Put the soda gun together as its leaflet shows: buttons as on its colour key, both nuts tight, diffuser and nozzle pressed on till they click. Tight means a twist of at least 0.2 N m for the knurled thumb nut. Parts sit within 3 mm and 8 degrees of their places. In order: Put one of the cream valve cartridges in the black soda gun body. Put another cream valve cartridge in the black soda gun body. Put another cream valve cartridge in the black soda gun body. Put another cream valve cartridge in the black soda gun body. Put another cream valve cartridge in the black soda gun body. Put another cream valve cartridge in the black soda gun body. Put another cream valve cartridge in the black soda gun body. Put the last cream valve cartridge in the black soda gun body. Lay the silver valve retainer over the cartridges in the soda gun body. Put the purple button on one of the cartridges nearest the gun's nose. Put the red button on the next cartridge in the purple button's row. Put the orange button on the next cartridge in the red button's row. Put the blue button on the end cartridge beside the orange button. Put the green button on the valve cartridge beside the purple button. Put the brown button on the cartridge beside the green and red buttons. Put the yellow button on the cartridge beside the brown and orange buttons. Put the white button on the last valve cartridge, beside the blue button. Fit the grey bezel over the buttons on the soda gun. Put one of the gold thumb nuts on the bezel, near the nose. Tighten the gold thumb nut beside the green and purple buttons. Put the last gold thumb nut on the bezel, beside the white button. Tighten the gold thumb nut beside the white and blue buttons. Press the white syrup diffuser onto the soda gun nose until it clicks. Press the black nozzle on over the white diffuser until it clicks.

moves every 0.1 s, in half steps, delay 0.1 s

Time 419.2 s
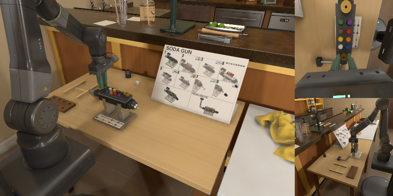C533 R449628465500600500451500413023e416502410

R500502500500608500500
R500502500500608500500
R500502500500600500500
R500502500500564500500
hold
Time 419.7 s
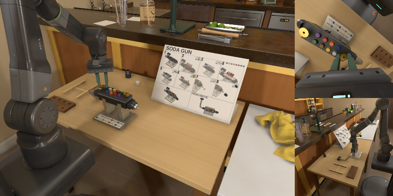C533 R449628465500600500400500493023e416502410

hold
hold
R500502500500500500510
R500502500500500500509
hold
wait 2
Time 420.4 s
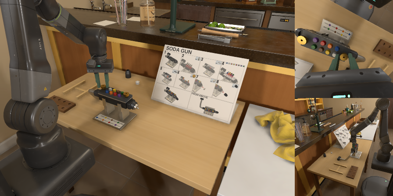C533 R449628465500600500400500503032e416502410

hold
R499498498500476500500
R499498498500432500500
R500500500500402500500
R500500500500394500500
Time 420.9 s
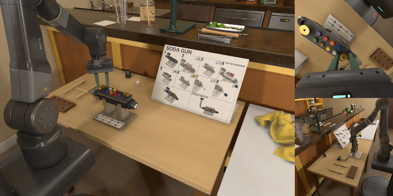C533 R449628465500600500405500470032e416502410

R500500500500394500500
R501498498502392501500
R501498498500392500500
R499498498500392500500
R498500499500392500500
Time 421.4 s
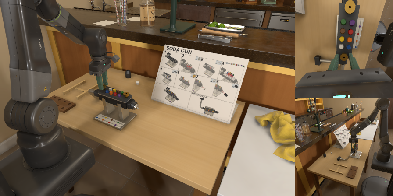C533 R449628465500600500476500403032e416502410

R501500498500392500500
R501500498500392500500
R500500500500392500500
R500498500500392500500
R500498500500392500500
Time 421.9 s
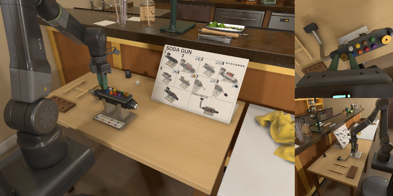C533 R449628465500600500571500430032e416502410

R501500498500392500500
R499500498500392500500
R499500498500394500500
R500498500501394498500
R500498500501392498500
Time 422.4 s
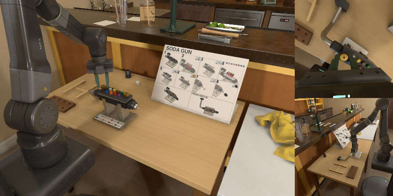C533 R449628465500600500597500524032e416502410

R501500498500392500500
R501500498500392500500
R500498500500392500500
R498498499500392500500
R499500498500392500500
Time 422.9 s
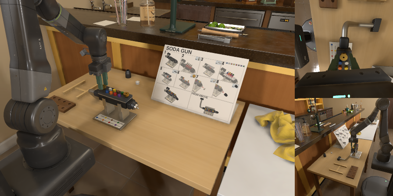C533 R449628465500600500529500596032e416502410

R501500498500392500500
R500500500500392500500
R500500500500392500500
R501498498500392500500
R501498498502418501500
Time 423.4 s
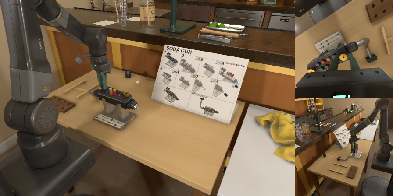C533 R449628465500600499433500574032e416502410

R500500500502462501500
R500500500500490500500
hold
R499498498
R499498498500502500468
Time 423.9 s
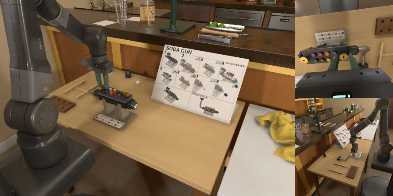C533 R449628465500600500415500553032e416502410

hold
hold
hold
hold
hold
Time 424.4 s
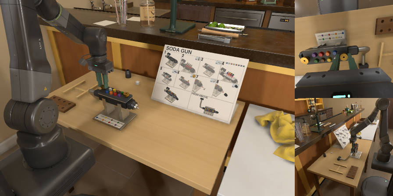C533 R449628465500600500415500553025e416502410

R500500500500524500500
R500500500500568500500
R500500500500598500500
R500500500501606498500
R500500500501608498500
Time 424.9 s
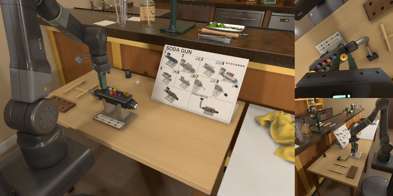C533 R449628465500600500455500589024e416502410

R500500500500608500500
R498500499500608500500
R498500499500608500500
R500500500500608500500
R500500500500608500500
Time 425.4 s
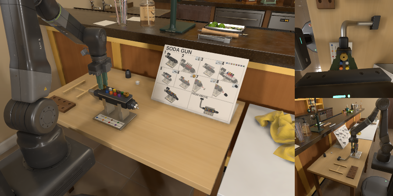C533 R449628465500600500553500585024e416502410

R500500500502608501500
R500500500502608501500
R500500500500608500500
R500500500500608500500
R500500500500608500500
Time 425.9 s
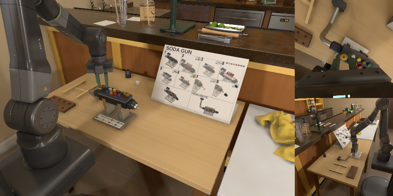C533 R449628465500600500600500498024e416502410

R500500500500608500500
R500500500500608500500
R500500500500608500500
R500500500500608500500
R500500500500608500500
